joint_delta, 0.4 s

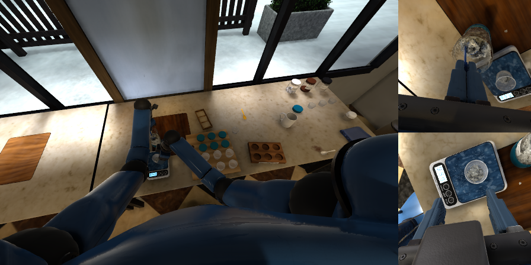R joints -36 15 86 17 -84 -43, 461 139 159, 7 41 -91, 98 -18 0, 66. L joints -5 32 69 -9 -96 137, 640 201 188, 9 16 -98, -73 -66 -17, 6. Torso joints 770. Base. Head -10 57. Camera 99 -13 922, 53 -10 -84, -18 -98 0

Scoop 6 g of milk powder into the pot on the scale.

R500500501500500500500 L574421648646512456494 B500500500 E500500
